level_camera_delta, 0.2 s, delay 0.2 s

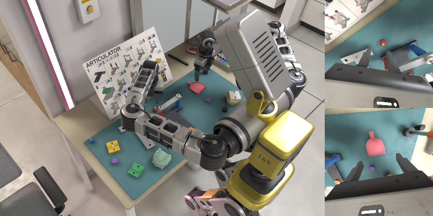R 196 1021 1074, 0 100 0, 62 0 79, 94. L -56 1045 912, -1 100 0, 100 1 -3, 42. Base. Camera 1138, 0 77 64, 100 1 0

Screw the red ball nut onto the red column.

R502501503500500500500 L512523508501449499500 B500500500
